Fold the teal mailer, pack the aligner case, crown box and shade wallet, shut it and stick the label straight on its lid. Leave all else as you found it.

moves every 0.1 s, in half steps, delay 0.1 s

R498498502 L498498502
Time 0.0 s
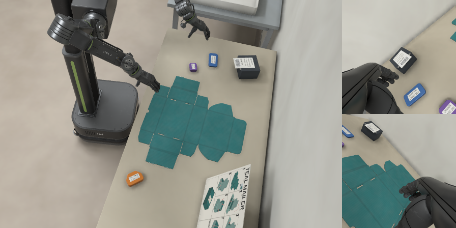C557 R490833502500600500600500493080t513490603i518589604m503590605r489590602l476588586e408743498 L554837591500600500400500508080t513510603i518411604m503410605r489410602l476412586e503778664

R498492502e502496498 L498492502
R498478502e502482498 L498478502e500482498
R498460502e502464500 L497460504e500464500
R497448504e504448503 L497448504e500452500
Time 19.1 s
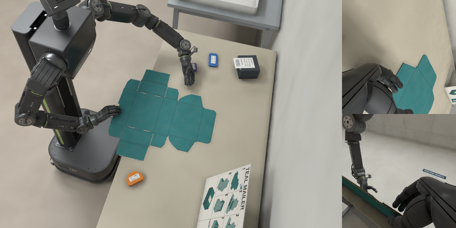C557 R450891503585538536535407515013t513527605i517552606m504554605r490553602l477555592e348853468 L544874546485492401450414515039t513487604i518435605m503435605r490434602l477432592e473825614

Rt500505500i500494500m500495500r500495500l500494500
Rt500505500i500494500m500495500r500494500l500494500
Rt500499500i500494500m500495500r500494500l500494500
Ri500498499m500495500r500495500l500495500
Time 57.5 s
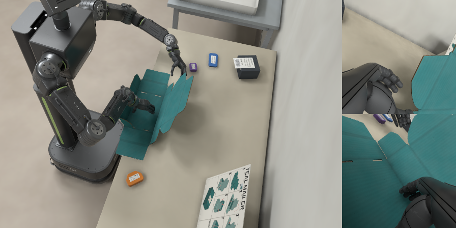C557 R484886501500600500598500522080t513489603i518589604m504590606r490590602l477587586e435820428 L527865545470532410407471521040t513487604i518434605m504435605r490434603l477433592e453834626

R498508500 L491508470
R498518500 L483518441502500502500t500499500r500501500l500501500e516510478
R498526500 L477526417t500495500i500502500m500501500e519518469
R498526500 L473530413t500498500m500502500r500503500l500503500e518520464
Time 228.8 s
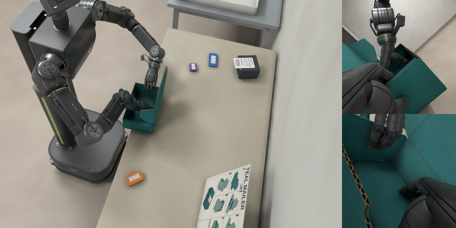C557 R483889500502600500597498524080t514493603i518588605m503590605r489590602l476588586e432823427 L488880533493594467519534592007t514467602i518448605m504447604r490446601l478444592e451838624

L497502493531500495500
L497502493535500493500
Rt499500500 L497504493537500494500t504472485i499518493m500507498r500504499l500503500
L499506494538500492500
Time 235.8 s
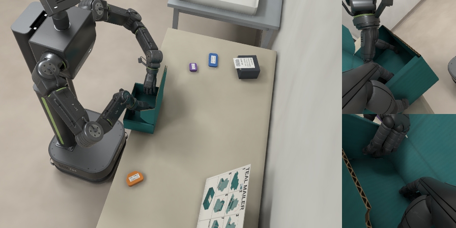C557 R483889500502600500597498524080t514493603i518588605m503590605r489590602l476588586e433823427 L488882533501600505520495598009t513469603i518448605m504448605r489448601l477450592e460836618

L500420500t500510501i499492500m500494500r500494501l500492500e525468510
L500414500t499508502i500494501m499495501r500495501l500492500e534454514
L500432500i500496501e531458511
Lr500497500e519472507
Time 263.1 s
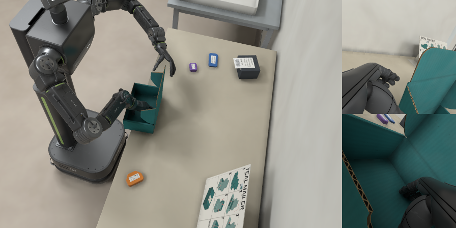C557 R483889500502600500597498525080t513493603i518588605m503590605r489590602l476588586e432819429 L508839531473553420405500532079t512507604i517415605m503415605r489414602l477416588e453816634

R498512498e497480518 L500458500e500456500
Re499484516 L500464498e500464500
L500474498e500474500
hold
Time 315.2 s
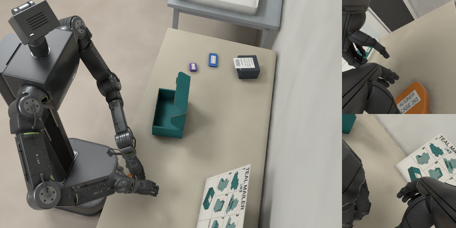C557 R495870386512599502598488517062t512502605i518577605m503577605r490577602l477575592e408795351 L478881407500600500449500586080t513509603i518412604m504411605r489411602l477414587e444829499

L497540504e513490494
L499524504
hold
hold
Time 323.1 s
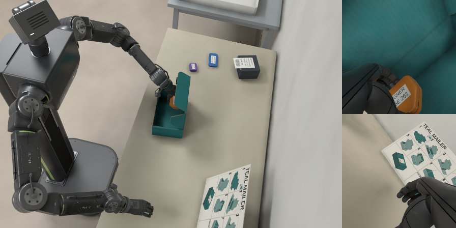C557 R490866362512599497598488513062t512502605i518577605m503577605r490577602l477575592e400786345 L526876511500600499401500510053t513493605i517428605m504428605r490427602l477432591e449813564

L498546500
L498556500
L498550500
L498538502
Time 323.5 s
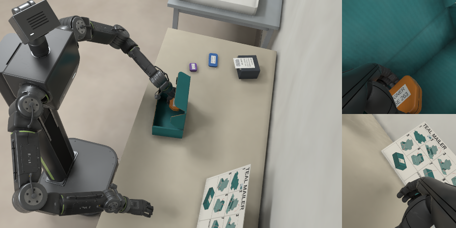C557 R490866362512599497598488513062t512502605i518577605m503577605r490577602l477575592e400786345 L526882511500600499401500510053t513493605i517428605m504428605r490427602l477433591e449815562

L498526502t500485499i500509500m500504499
L498516502t500495500i500503500m500501500r500501500
Lt500501500i500499500m500499500r500499500l500499500
Lt500501500i500499500m500499500r500498500l500498500
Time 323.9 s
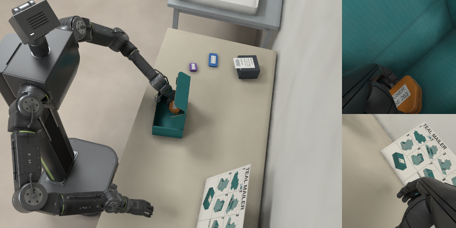C557 R490866362512599497598488513062t512502605i518577605m503577605r490577602l477575592e400786345 L526887511500600499401500510054t513494605i517428605m504427605r490427602l477433591e448817560

Lt500501500i500498500m500498500r500497500
Lt500502500i500498500m500497500r500497500l500497500
Lt500503500i500497500m500497500l500496500
Lm500498500l500496500
Lt500503500i500497500m500498500r500498500l500496500
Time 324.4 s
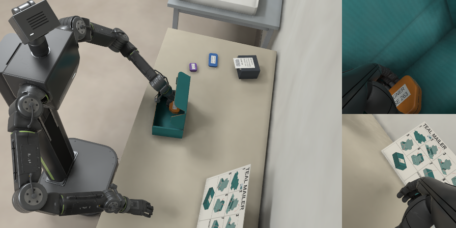C557 R490866362512599497598488513062t512502605i518577605m503577605r490577602l477575592e400786345 L526888510500600500401500510061t513497605i517424605m504424605r490424602l477428591e448817559

L498498502t500505500i500495500m500495500r500495500l500492498
Li500496500l500492498
Ll500494498
Lm499499500
Lt499500500
L498496502
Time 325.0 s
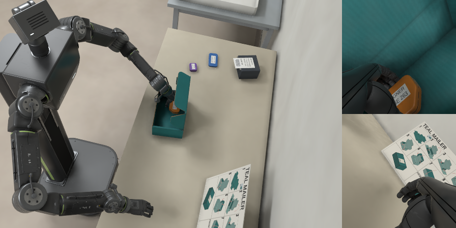C557 R490866362512599497598488513062t512502605i518577605m503577605r490577602l477575592e400786345 L526887511500600499401500510071t513503605i518419605m504419606r489419602l477418589e448817560

L498484502
L498468502
L500450500
L498440500
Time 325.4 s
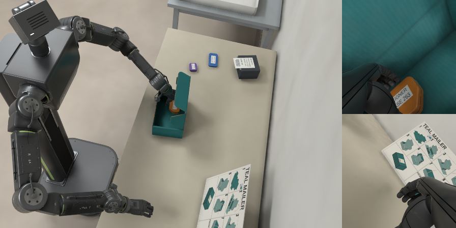C557 R490866362512599497598488513062t512502605i518577605m503577605r490577602l477575592e400786345 L526885511500600499401500510071t512503605i518419605m503419606r489419602l477418589e448817560

L498452502
L498470502
hold
hold
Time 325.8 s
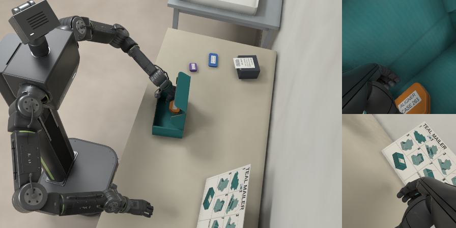C557 R490866362512599497598488513062t512502605i518577605m503577605r490577602l477575592e400786345 L526878511500600499401500510071t512503605i518419605m503419606r489419602l477418589e449814563

hold
hold
R489502482496500499500 L474468498504514499500t500506500i500494500m500494500r500494500l500496498e500478524
R479506466494502499500 L448438496508528499500m500493500r500493500l500495498
R479506466 L429420501510540500500
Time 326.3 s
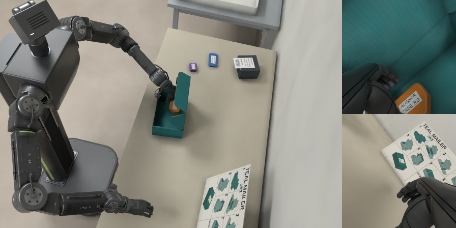C557 R490866362512599496598488513062t512502605i518577605m503577605r490577602l477575592e400786345 L525877511500600500401500511074t512504605i518417605m503418606r489418602l477417589e449813564

L422422510510544502500i500499500
R493500493 L424432520510546502500
L431442530510546502500t500501500
L440454535508546499500
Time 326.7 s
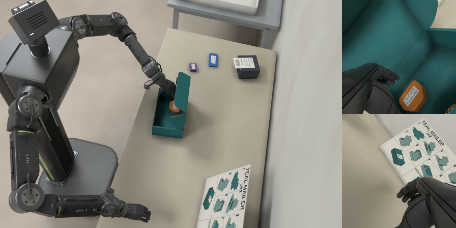C557 R488867357513599494599488512062t512502605i518577605m503577605r490577602l477575592e398785345 L514864511501600506406499534080t512508604i518413605m503412606r489412602l477415587e446804575

L449462539508546499500
L458474538509546497500
L462482537509546497500
L465492531509546495500
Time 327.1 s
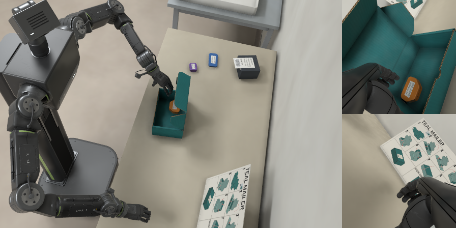C557 R488867357513599494599488512062t512502605i518577605m503577605r490577602l477575592e398785345 L506858517505599510417498556080t512509604i518413605m503412606r489412602l477415587e441793584

L466500525507546495500
L463512516507544495500
L458522512507544493500
L452534509509544493500
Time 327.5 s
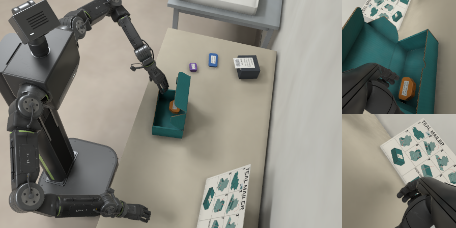C557 R488867357513599494599488512062t512502605i518577605m503577605r490577602l477575592e398785345 L500857521510599513434497575080t512509604i518413605m503412606r489412602l477415587e438785588

L446544510509544491500
L442554519509544491500
L443558525509542491500
L458544522507532495500
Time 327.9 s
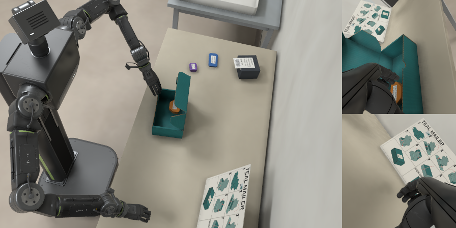C557 R488867357513599494599488512062t512502605i518577605m503577605r490577602l477575592e398785345 L493864523518597514455495589080t512509604i518413605m503412606r489412602l477415587e436783590

L475526514
hold
hold
hold
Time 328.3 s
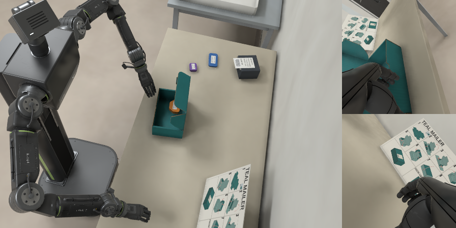C557 R488867357513599494599488512062t512502605i518577605m503577605r490577602l477575592e398785345 L488869526523596514467494594080t512509604i518413605m503412606r489412602l477415587e435783591

hold
hold
hold
R498500500
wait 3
R498496500 L498498500
R498488500e502488500 L498488500e502490500
R498472500e502472500 L498472500e502474500
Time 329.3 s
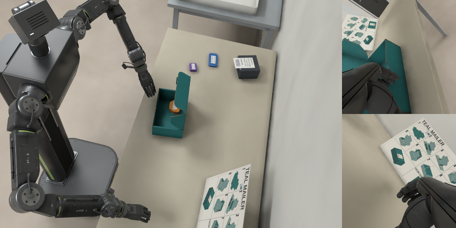C557 R488867357513599494599488512062t512502605i518577605m503577605r490577602l477575592e398785345 L488870526522596514468493594080t512509604i518413605m503412606r489412602l477415587e435783591

R498454502e502456500 L498454500e500456500
R498440502e500444500 L498440500e500442500
R496432501e498436498 L498432502e500436502
R496436501e500440498 L498436502e500440502
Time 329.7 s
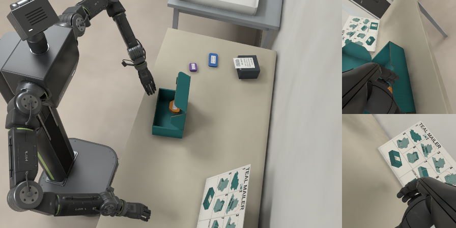C557 R488861357513599494599488512062t512502605i518577605m503577605r490577602l477575592e398779345 L488864526522596514468493594080t512509604i518413605m503412606r489412602l477415587e435777591

R498442500e500446500 L498442500e500446500
R498454500e504452503 L498454500e500452498
R500468500e506464503 L498468500e503466496
Re506480503
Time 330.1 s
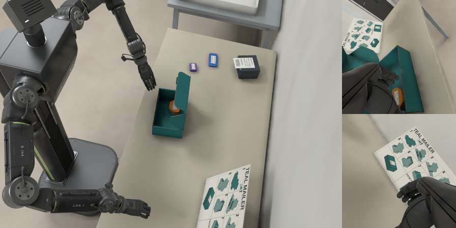C557 R488851357513599494599488512062t512502605i518577605m503577605r490577602l477575592e398770345 L488854526522596514468493594080t512509604i518413605m503412606r489412602l477415587e435768591

R498494502
hold
hold
hold
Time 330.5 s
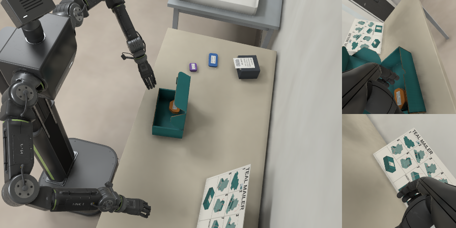C557 R488849357512599494599488512062t512502605i518577605m503577605r490577602l477575592e398767345 L488852526522596514468493594080t512509604i518413605m503412606r489412602l477415587e435765591

B501501500
B505507500
B513518499
B521529499
R508498511498500500500 B528538499
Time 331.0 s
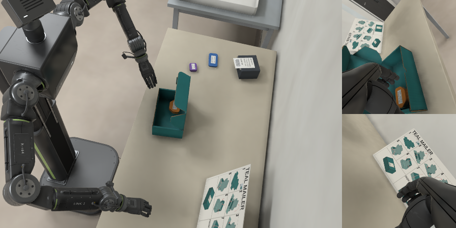C557 R489849359513599494599488512062t512502605i518577605m503577605r490577602l477575592e401767348 L490851527523596515468493594080t512509604i518413605m503412606r489412602l477415587e439765593

B533545499
B536549498
R498498500 B537550498
B535549498
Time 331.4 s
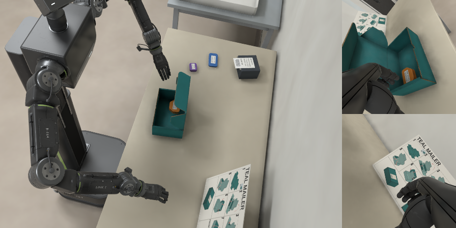C557 R508849375513599494599488512062t512502605i518577605m503577605r490577602l477575592e418768363 L509852543522596514468493595080t512509604i518413605m503412606r489412602l477415587e456765608

L494498499500500498500 B532545498
L494498499 B528538498
B522530499
B514520500
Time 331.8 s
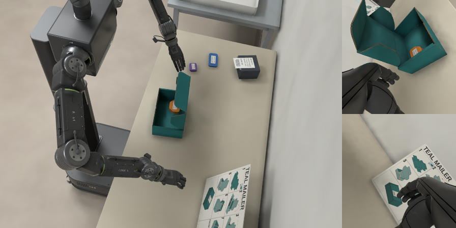C557 R525849390513599493599488511062t512502605i518577605m503577605r490577602l477575592e434767378 L527852559523596514469494595080t512509604i518413605m503412606r489412602l477415587e474765623

hold
hold
hold
R496504497 L494502497 B500500500
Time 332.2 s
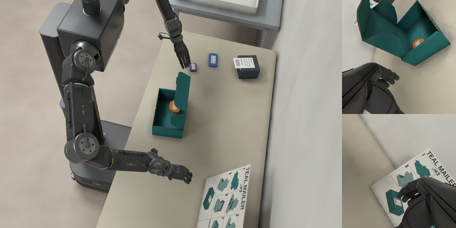C557 R529849394513599493599488511062t512502605i518577605m503577605r490577602l477575592e438767382 L531852563523596514468494595080t512509604i518413605m503412606r489412602l477415587e479765628

R503516505e506520501 L504518503e502520498
R505534507e504536501 L505538505e502538498
R503552505e502552500 L503554505e500554498
R498562502e504562503 L498564502e500562498
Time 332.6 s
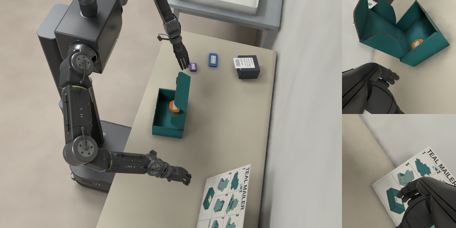C557 R529852393513599494599488511062t512502605i518577605m503577605r490577602l477575592e439770382 L531854562523596514468494595080t512509604i518413605m503412606r489412602l477415587e479768627

R494564499e504562503 L494562499e500562498
R496560499e504560503 L494560497e502560498
R498552500e502554500 L496552499e502554500
R500538502e498546498 L500540500e500546502
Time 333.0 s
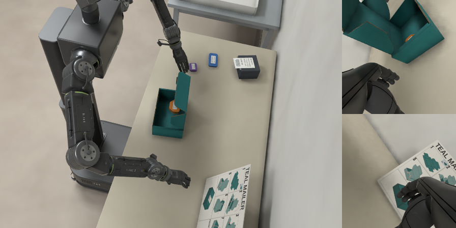C557 R529862393513599494599488511062t512502605i518577605m503577605r490577602l477575592e439779383 L531865562523596514468494595080t512509604i518413605m503412606r489412602l477415587e479777627

hold
hold
hold
hold
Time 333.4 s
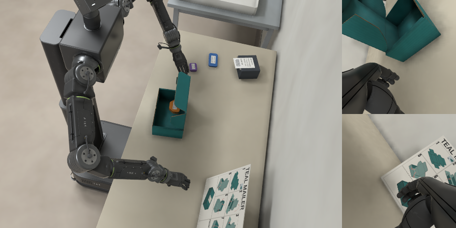C557 R529866394513599493599488511062t512502605i518577605m503577605r490577602l477575592e439785382 L531870562523596514469494595080t512509604i518413605m503412606r489412602l477415587e479783627

hold
L526500512500508510500
L555500523499516518500
R498500500 L581500539494524525500
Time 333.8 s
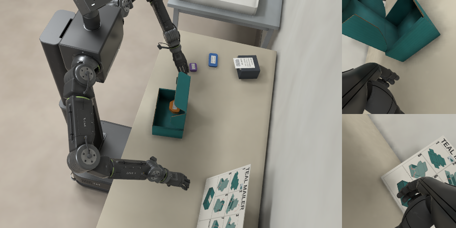C557 R529867394513599494599488511062t512502605i518577605m503577605r490577602l477575592e439785382 L532870563522596514469493595080t512509604i518413605m503412606r489412602l477415587e479783627

L595502555487526528500
L589508579481528529500
L569514600478526527500
L544516594479520519500
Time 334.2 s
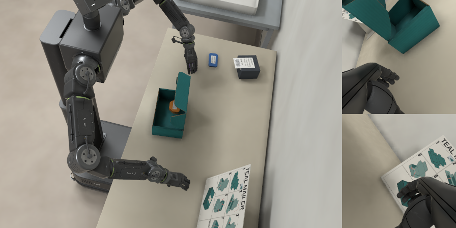C557 R529867393513599493599488511062t512502605i518577605m503577605r490577602l477575592e439785382 L545871571508599509483492598080t512509604i518413605m503412606r489412602l477415587e486786623

L520510564
hold
hold
hold
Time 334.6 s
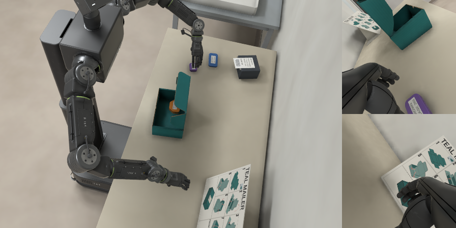C557 R529867394513599493599488511062t512502605i518577605m503577605r490577602l477575592e439785382 L551873583500600499492501600080t512509604i518413605m503412606r489412602l477415587e490791619

hold
L500528498500502500500
L503556494500506500500
L503572494
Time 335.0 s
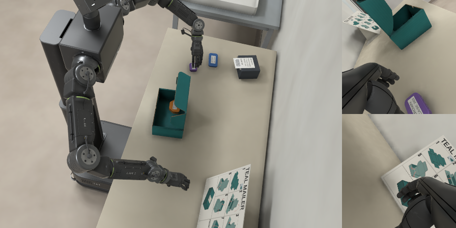C557 R529867393513599494599488511062t512502605i518577605m503577605r490577602l477575592e439785382 L551874583500600500493500600080t512509604i518413605m503412606r489412602l477415587e490792618

L501568496
L498556498
L496540499
L496524499
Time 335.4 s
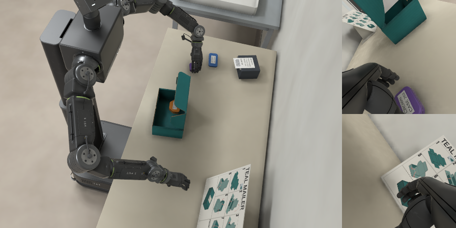C557 R529867393513599493599488511062t512502605i518577605m503577605r490577602l477575592e439785382 L551885582499600499495501600080t512509604i518413605m503412606r489412602l477415587e493800612

hold
hold
Lt500497501i500503501m500502500r500502500l500502501
Lt500495501i500505501m500504500r500505500
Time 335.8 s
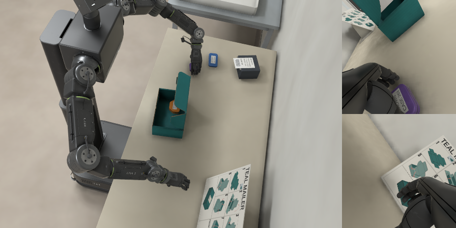C557 R529867393513599493599488511062t512502605i518577605m503577605r490577602l477575592e439785382 L551888582500600499495501600080t512509604i518413605m503412606r489412602l477415587e493802610

Lm500504500
Lt500499501i500499500m501500500
Lt500493501i500502500m500502500
Lt500498500i500501500m500501500
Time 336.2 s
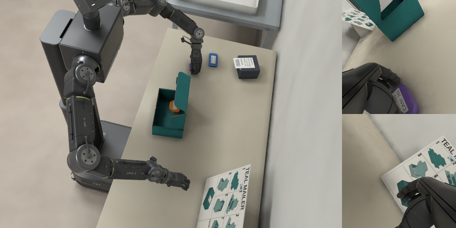C557 R529867393513599494599488511062t512502605i518577605m503577605r490577602l477575592e439785382 L551888582500600500495500600076t513505605i518417606m503416606r489417602l477418589e493802611

Lt500491501i500504501m500503500
Lt500487501i500506501m500504500
Lt500503499i500500499m500501500r500502500l500502501
Lt500503499i500500499m500504500r500505500l500503501
